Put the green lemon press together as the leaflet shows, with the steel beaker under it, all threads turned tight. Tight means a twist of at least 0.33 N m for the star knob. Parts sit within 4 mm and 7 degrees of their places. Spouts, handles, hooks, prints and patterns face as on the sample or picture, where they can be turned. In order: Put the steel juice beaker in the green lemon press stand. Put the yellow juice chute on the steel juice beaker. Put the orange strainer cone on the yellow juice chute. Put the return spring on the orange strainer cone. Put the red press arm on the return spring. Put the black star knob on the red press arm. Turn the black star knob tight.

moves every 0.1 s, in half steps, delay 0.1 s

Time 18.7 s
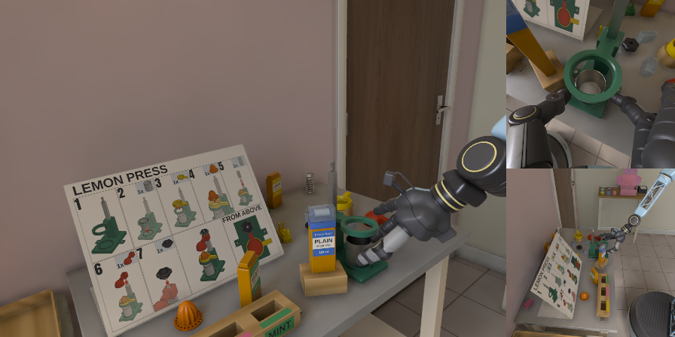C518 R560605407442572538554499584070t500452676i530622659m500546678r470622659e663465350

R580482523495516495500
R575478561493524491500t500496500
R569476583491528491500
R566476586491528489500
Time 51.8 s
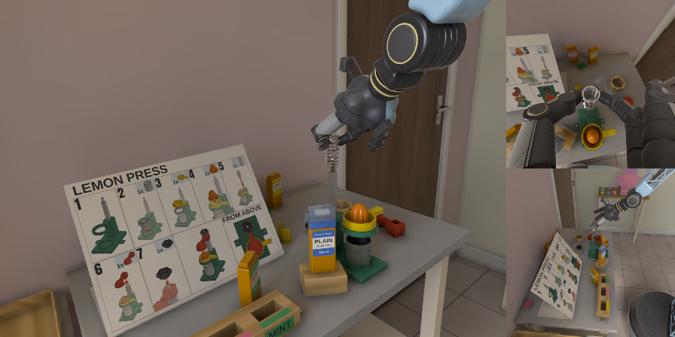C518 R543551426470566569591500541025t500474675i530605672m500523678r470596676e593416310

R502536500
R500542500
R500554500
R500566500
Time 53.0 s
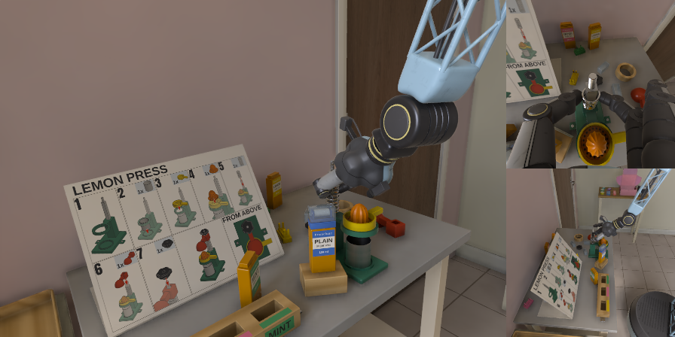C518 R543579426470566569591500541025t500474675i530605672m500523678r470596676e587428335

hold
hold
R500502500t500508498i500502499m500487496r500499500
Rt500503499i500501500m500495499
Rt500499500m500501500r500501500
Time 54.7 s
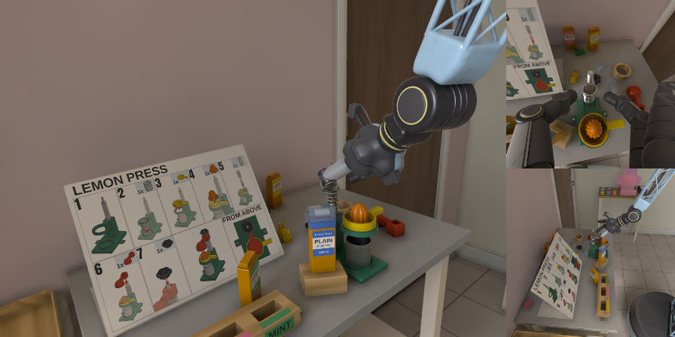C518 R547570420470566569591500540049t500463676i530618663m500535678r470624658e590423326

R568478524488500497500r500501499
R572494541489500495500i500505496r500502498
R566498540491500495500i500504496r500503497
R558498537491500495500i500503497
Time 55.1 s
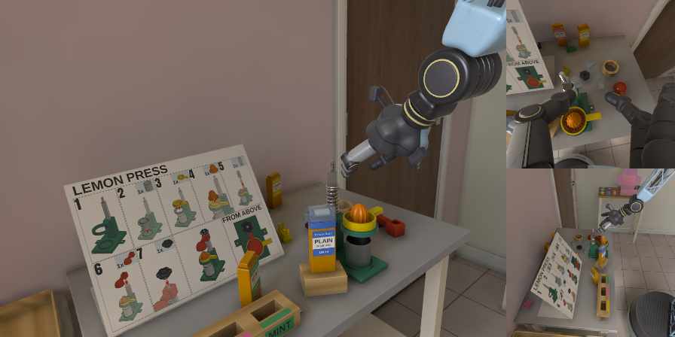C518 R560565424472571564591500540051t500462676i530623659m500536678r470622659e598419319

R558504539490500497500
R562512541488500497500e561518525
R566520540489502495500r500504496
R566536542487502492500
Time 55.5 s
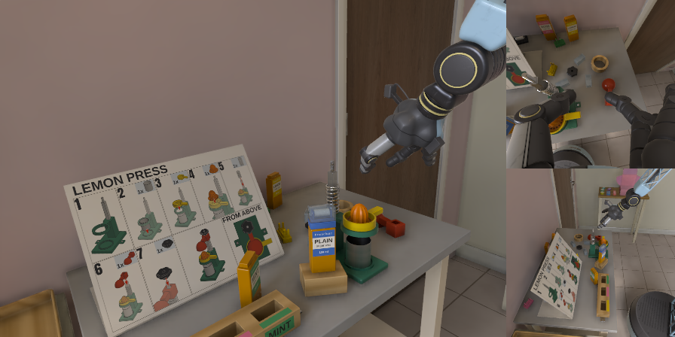C518 R572567432474577558591500540051t500462676i530625657m500536678r470622659e610422323

R564556542485500494500
R556576537483500494500
R543588527485500494500
R524590519487500492500
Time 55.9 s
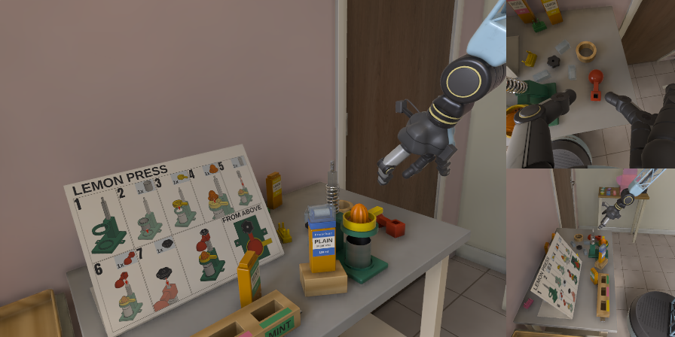C518 R585579440478584550592501540051t500462676i530625657m500536678r470622659e625431334

R518588514489500493500
R513568510491502495500
R507546505494502497500
R504520500
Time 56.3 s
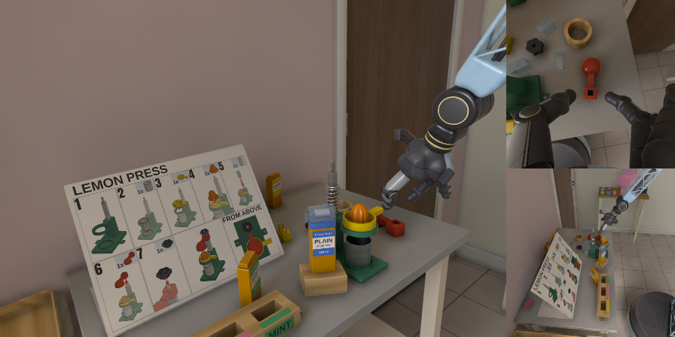C518 R588595442481588543592500540051t500462676i530625657m500536678r470622659e626441347

R502508500
hold
hold
R498522502t500501500m500499500r500503498
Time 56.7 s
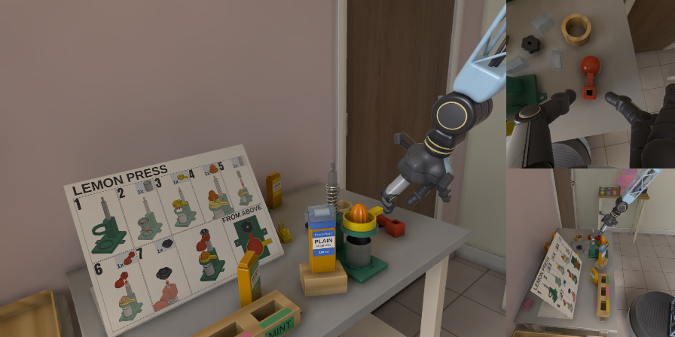C518 R589597442481588543592500540051t500462676i530625657m500536678r470622659e625442350

R495544505498500500500t500504500m500495500
R493558509t500502500i500499501m500496499r500502498
R497552512t500501500i500500501m500499500
R497544508t500502500m500498500
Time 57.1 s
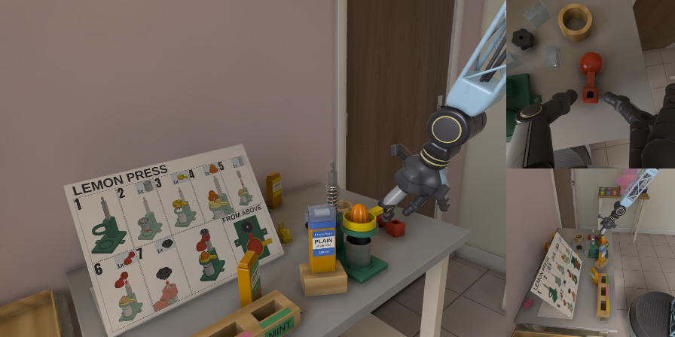C518 R588606444481589542592501540046t500464676i530625657m500533678r470624657e622446355

R495536507t500504499i500498501m500494499r500499501
R498522504500500498500t500501500i500499500m500499500r500500499
Rt500502500i500501499m500498500r500499500
Rt500500501i500503497m500502501r500501499
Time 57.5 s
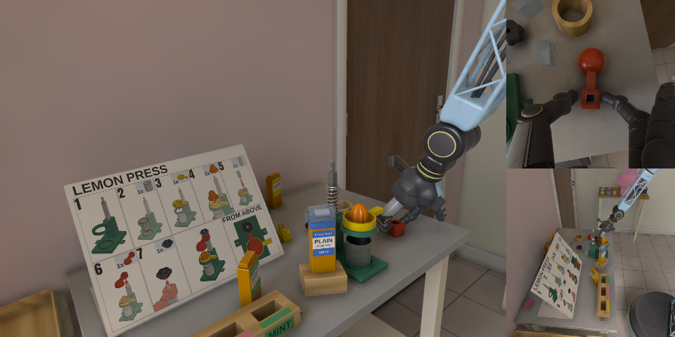C518 R587612445482589542592500540041t500466675i530620661m500530677r470623658e618451360

Ri500503497
Rt500501500i500504496m500499500
R502502500t500504500m500495500
R502502500502500502500t500508500m500492500
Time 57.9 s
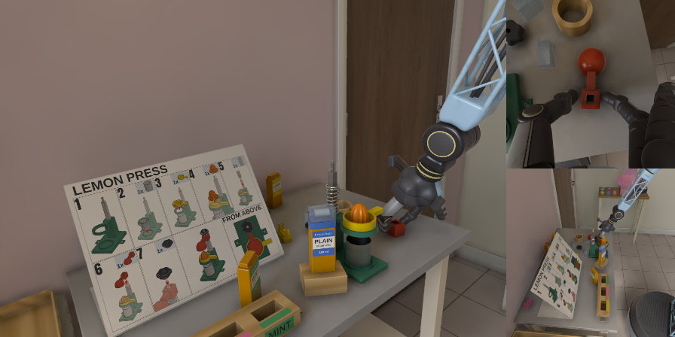C518 R587612445482589542592500540041t500466676i530619662m500531678r470625656e617450360

Rt500511500m500490500
Rt500503499m500496499r500499501
Rt500510496i500503498m500484494r500495504
R500498502t500519492i500499501m500469486r500493506
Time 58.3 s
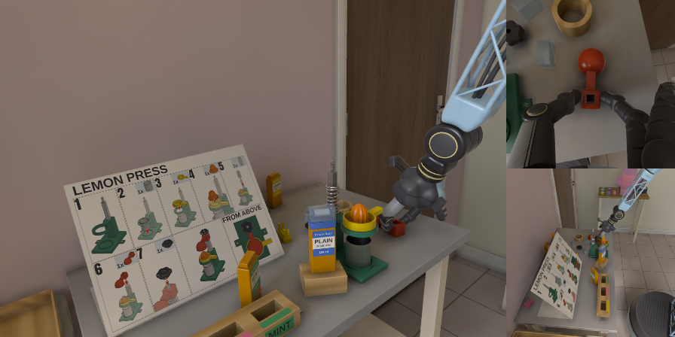C518 R588612445481588543592500540031t500472676i530619662m500526678r470624657e617451361

R500488502t500525489i500495504m500462481r500493506
R500472500t500524490i500491507m500463482r500492506
R500458498t500525490i500491506m500462481r500492506
R502448498i500493505r500492506
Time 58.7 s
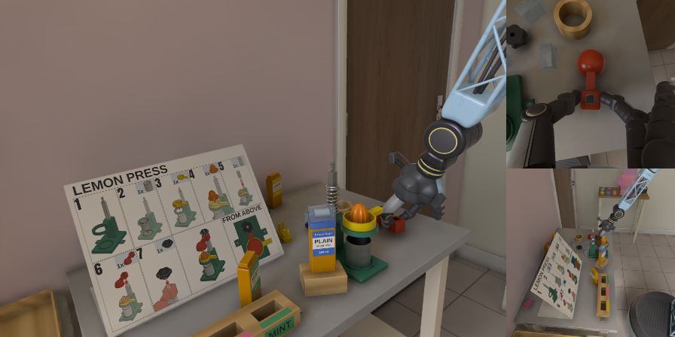C518 R587609445481588543592500540028t500473675i530614666m500524677r470616664e619450359

R500454500500500500500i500493504r500492505
R500464500i500492505r500492505
R498482500r500492505
R500492500i500494504r500492505
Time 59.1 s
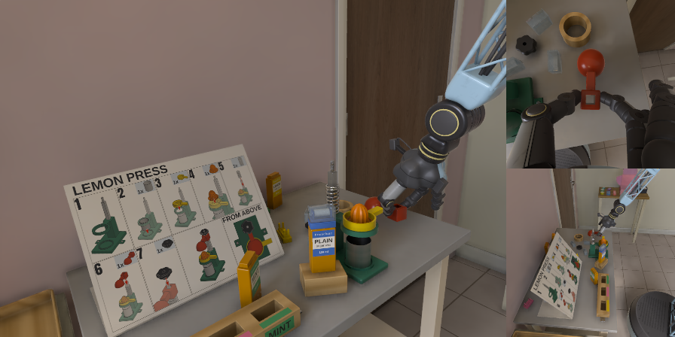C518 R587601445482589543592500540027t500473675i530605672m500524677r470606670e623445354

Ri500496502r500492504
hold
R498496500500498498500
R495486505499490490500i500498500r500497501e502498496
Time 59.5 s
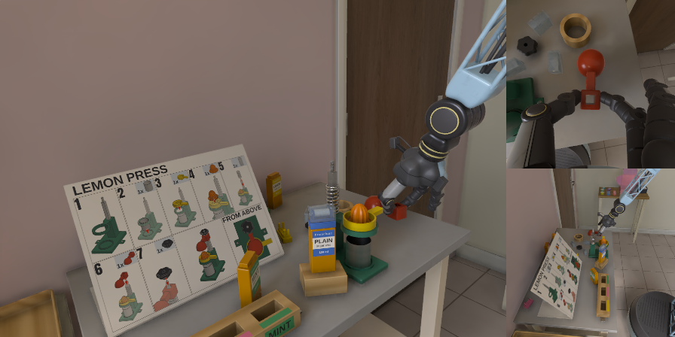C518 R587600445481589543592500540027t500473675i530600674m500524677r470597675e623445353

R491470511496478479500e507496495
R486454520494466469500i500497501e511496493
R479442524491456461500i500496502e508500497
R477436527487450458500e507508505
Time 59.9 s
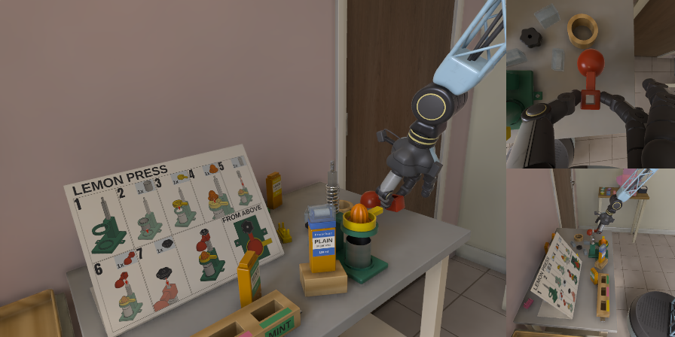C518 R586594448489592537582487555027t500473675i530597675m500524677r470595676e624444352

R477432527485446458500
R477432527480444461500
R475434527478442463500
R474432531476442467500
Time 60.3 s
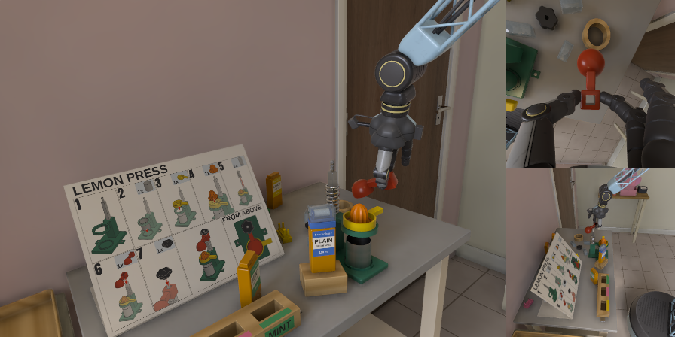C518 R581581453504597525550477584027t500473675i530594677m500524677r470595676e625445354

R474432531473440469500e481532538
R472430529471440472500e477538542
R473432527469438474500e471540543
R471434523466436478500e465540542
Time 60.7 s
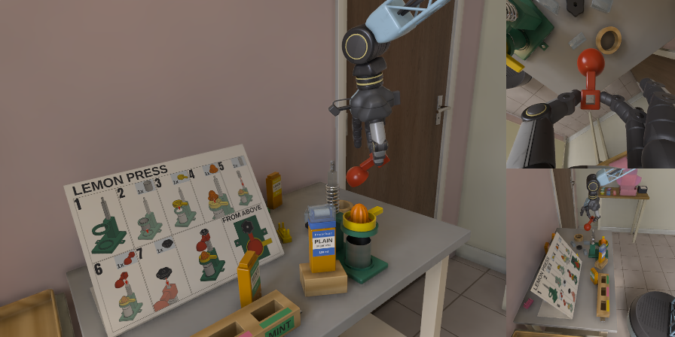C518 R576567459517598511506488599027t500473675i530594677m500524677r470595676e621451360

R470440515466436482500e461540542
R467446506463434486500e461540538
R466450498461434489500
R463456490460432495500
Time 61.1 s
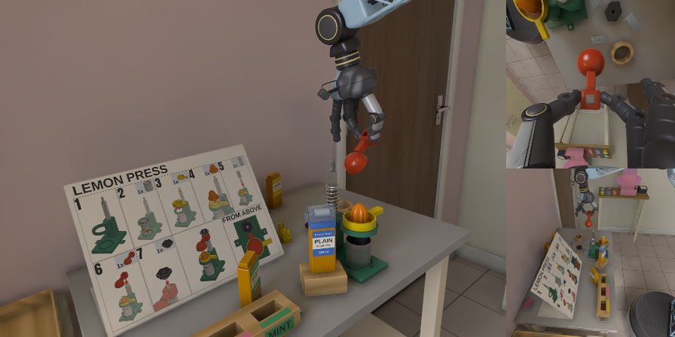C518 R570554461527596497460514591027t500473675i530594677m500524677r470595676e614459368

R462464481460432499500
R459470469459432503500
R456476461457432507500e479530522
R455484450456432513500e490528519
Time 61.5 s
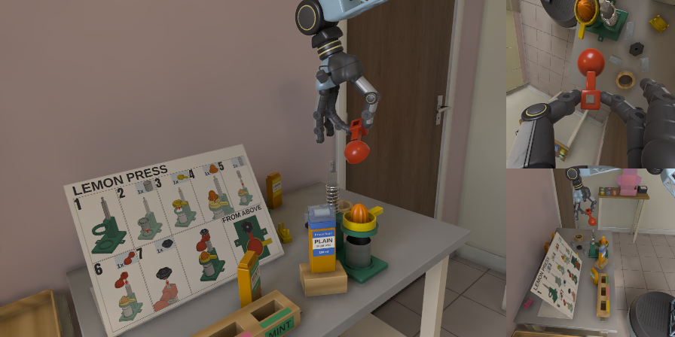C518 R562547456531594483424535555027t500473675i530594677m500524677r470595676e607465373

R456492443458432517500e496522516
R453496434457432519500e493510507
R450498430459430523500e488498501
R450500430459432527500e486494496
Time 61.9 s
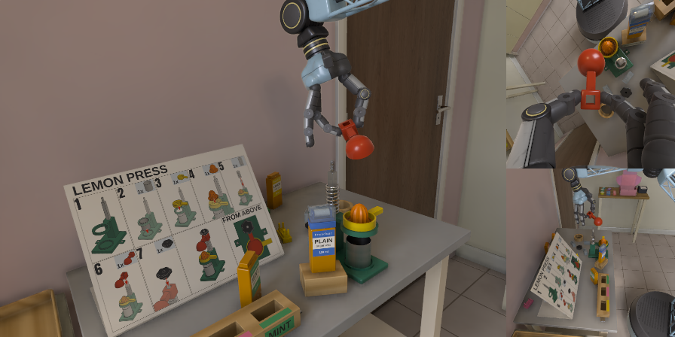C518 R553545444531591471405533501027t500473675i530594677m500524677r470595676e606469376

R454502430460434530500e486492496
R459506439462438530500e492500501
R466512450469446527500e490498501
R478524467480468518500e492502501
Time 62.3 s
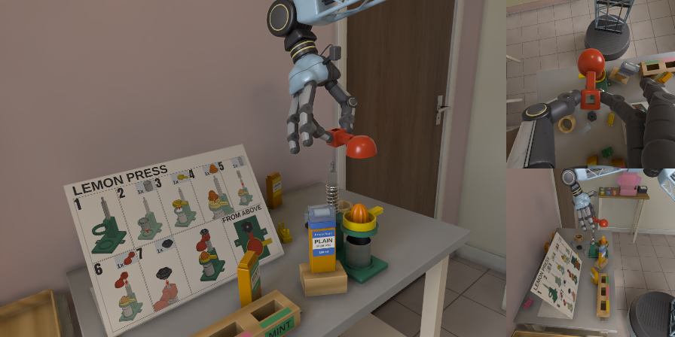C518 R544546431529588461412508452027t500473675i530594677m500524677r470595676e604467375

R488530482
R497524494
R500510500500500500500
hold
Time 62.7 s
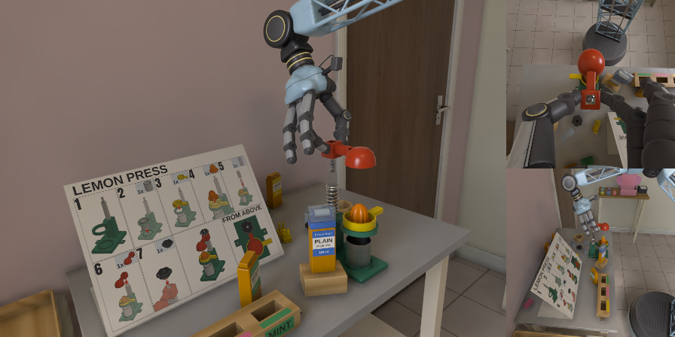C518 R542551427528587458417500444027t500473675i530594677m500524677r470595676e603468376

hold
R502508502
R502520502500502500500
R502526502
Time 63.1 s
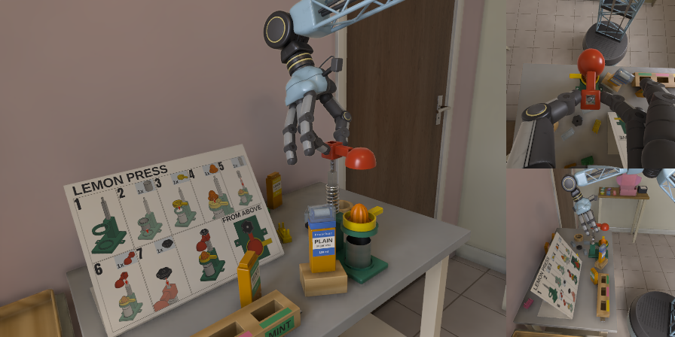C518 R542552427528587459417500444027t500473675i530594677m500524677r470595676e603468376

R500524502
R500522500
R500524498
R502526498
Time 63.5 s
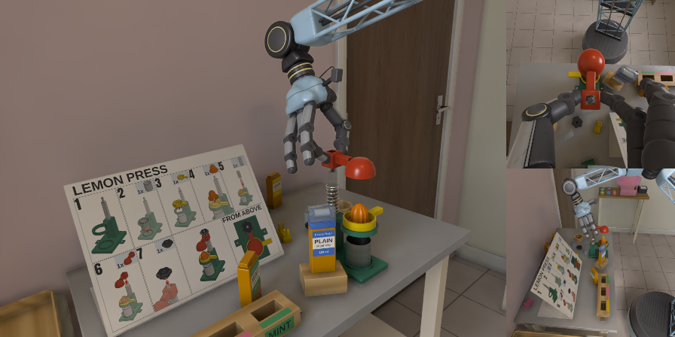C518 R542557428528587459417500444027t500473675i530594677m500524677r470595676e603470377

R500526500
R500528500
R500530500
R500528500
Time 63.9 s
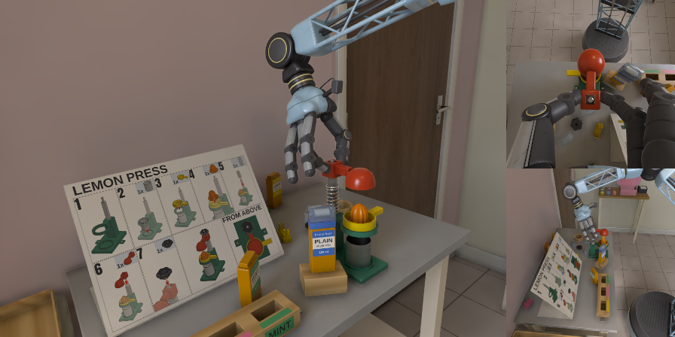C518 R542563427528587458417500444027t500473675i530594677m500524677r470595676e603473378

R500522500
R500512500
hold
hold
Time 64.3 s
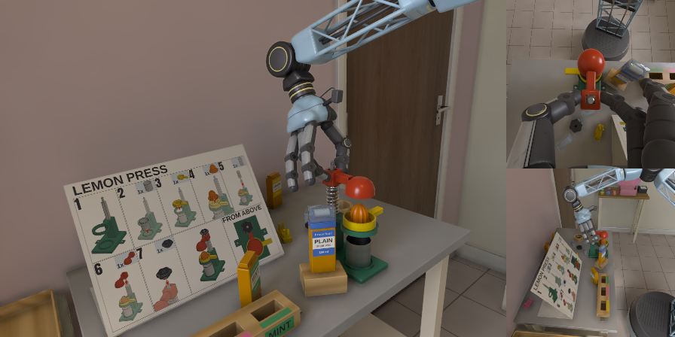C518 R542567428528587459417500445027t500473675i530594677m500524677r470595676e603474379

R500500500t500518494m500470487
R500502500t500506498m500489497
Rt500499500m500500501
Rm500501500
hold
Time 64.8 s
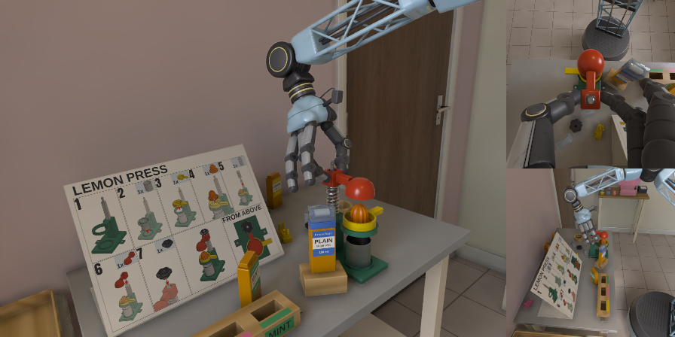C518 R542567428528587459417500444031t500472675i530594677m500526678r470595676e603475379

Rt500499500m500500499
Rt500497500m500502500
Rt500492500i500510495m500507500r500510495
Rt500491500i500519490m500509500r500519489
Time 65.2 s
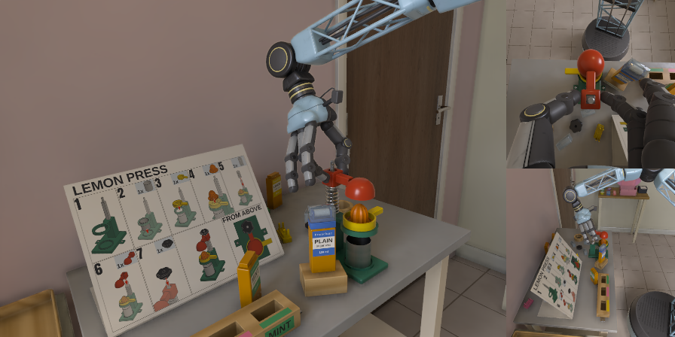C518 R542567428528587458417500444034t500470675i530594677m500527678r470595676e603475380

R500490500t500494501i500520489m500506500r500520488e504504502
R498468502t500498501i500516489r500519487
R499444508t500498500i500510492m500502500r500513491
R505426513500502500500t500495500i500509492m500506500r500508493
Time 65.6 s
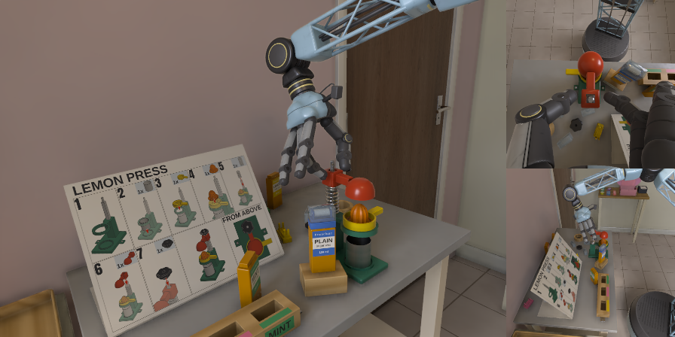C518 R542563428528587458417500444048t500463676i530615665m500534678r470618662e603475379

R518432520504512502500t500494500i500511491m500506500r500504496
R543456531509528505500m500505500r500502498
R556492539515544508500i500505496
R541528543519552508500i500503497e562492489
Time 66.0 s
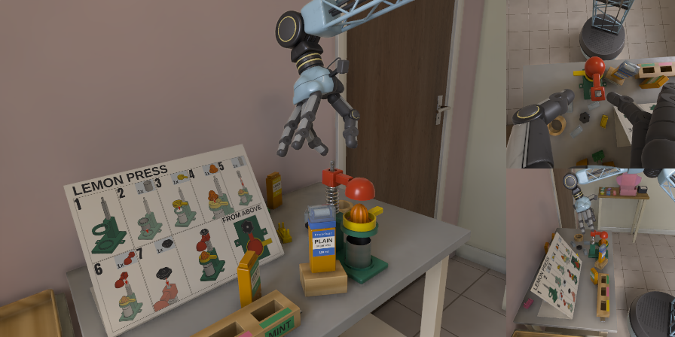C518 R547552433520589459410500456059t500458676i530623659m500540678r470624657e606469376

R513558542521554507500e547504495
R485578541524556505500e526508501
R473588541526556503500e512510503
R469592541526556501500
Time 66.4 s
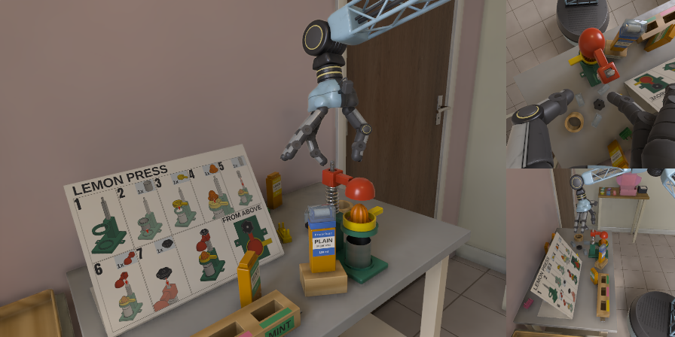C518 R548564442503595469400501493060t500457676i530625657m500541678r470624657e615469375

R467594540526558499500
R467596540527558495500
R467594540525556493500
R465588538523552493500
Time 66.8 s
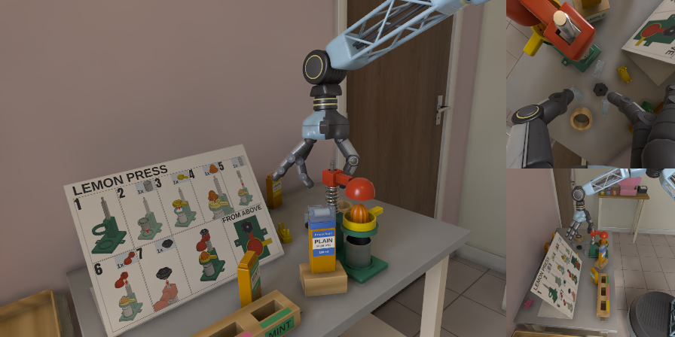C518 R542584450497599486406502533060t500457676i530625657m500541678r470624657e612471376

R470576535521546492500e450512512
R477558523517534492500e459512509
R486538514511522495500e471508507
hold
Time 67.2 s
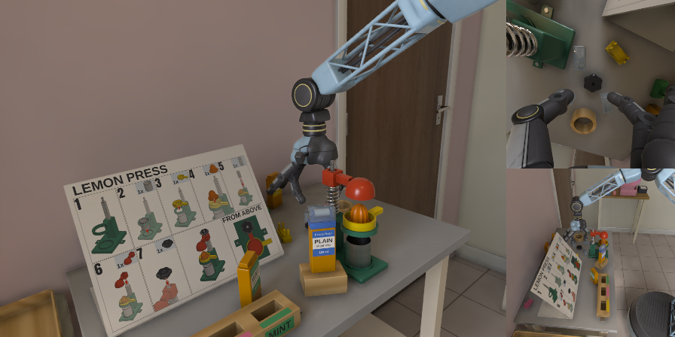C518 R537598457500600498420501560060t500457676i530625657m500541678r470624657e602474379

R498502502
hold
hold
R496524500t500503500m500497500
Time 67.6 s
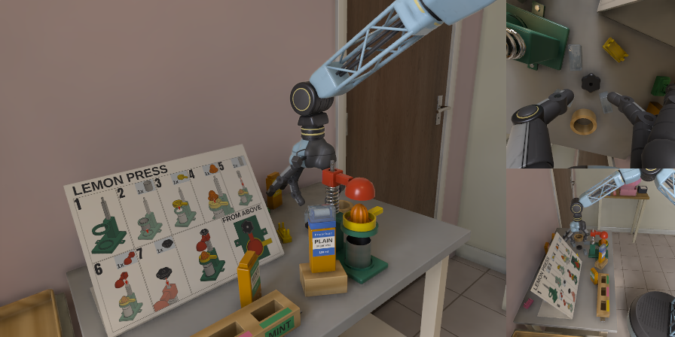C518 R537599458500600499421501561060t500457676i530625657m500541678r470624657e600474379

R496546500i500499501m500496500
R496560500t500511498i500495504m500483497r500495504
R498554502502498500500t500502500i500500501m500498500r500501500
R500546500t500507499i500499501m500490498r500499501
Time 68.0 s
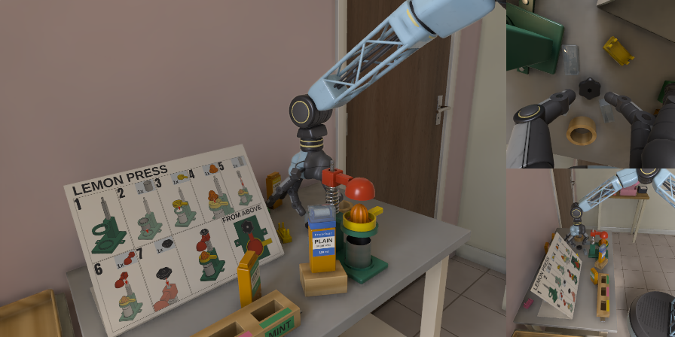C518 R536608458500600499421501561046t500463675i530622659m500532677r470622659e599478381

R500538500t500497501i500503498m500507502r500503498
R500524498m500505501r500501499
hold
hold
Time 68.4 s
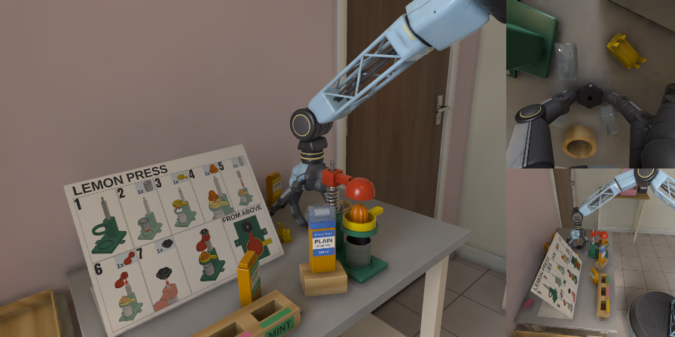C518 R536614458500600500420500561050t500462676i530625657m500535678r470625657e598482383

hold
Rt500502500m500498500
R502502500498502500500t500506500m500495500
Rt500509500m500491500
Rt500507500m500494500
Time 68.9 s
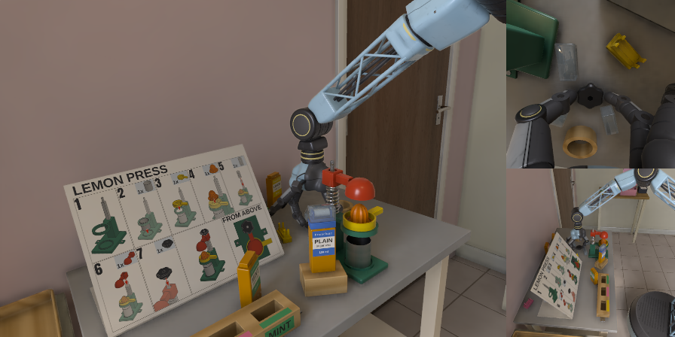C518 R536614458500600499421500561047t500464676i530625657m500534678r470625657e598482383

Rt500506499i500499501m500491498r500498502
R500496500t500513496i500495504m500478493r500494505
R500486500t500522492i500492507m500466486r500493506
R500472500t500523492i500492506m500465486r500492506
R500458500t500524491i500492506m500464485r500492506e507480491
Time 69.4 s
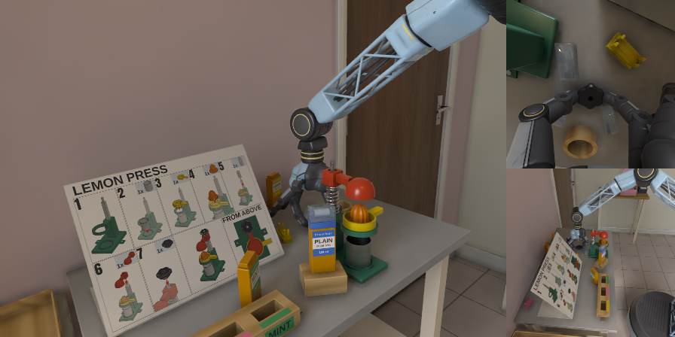C518 R536614458500600499421501561039t500468676i530621661m500530678r470620661e598482383

R500452500i500492506r500492506e509478489
R500456500i500492505r500492505e507480489
R500464500i500492505r500492505e503482490
R500480500t500523492i500492505r500492505e500490496
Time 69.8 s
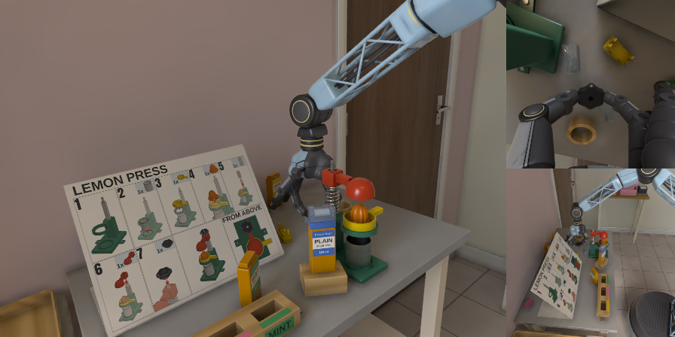C518 R536605458500600499421500561038t500469675i530611668m500530678r470611667e599477381

Ri500492505r500492505e500498500
Ri500492504r500492505
Ri500495503r500492504
R500494500500496500500
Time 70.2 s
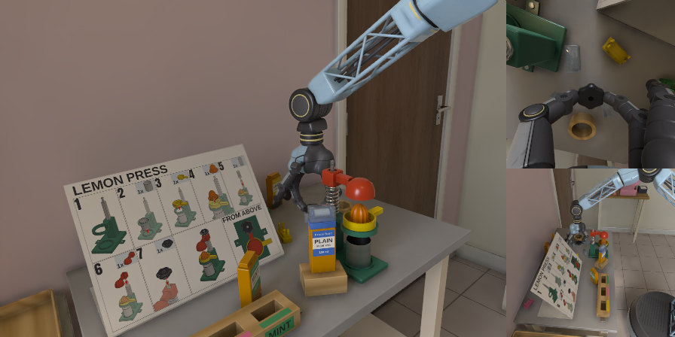C518 R536602458500600499421501561038t500469675i530601674m500530678r470602673e600476380

R500474500500482500500i500496501
R500446500500464500500i500498500r500497501
R500416498500444500500
R500396498500430500500i500498501e530470481
